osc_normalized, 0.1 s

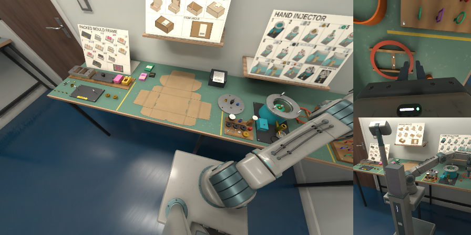R 537 -515 41, 0 0 -100, -98 -17 0, 19. Base. Camera -10 168 635, 51 14 -85, 26 -97 0

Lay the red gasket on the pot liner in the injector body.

[0.000, -0.001, -0.043, 0.000, 0.000, 0.000, 0.66, 0.000, 0.000, 0.000]
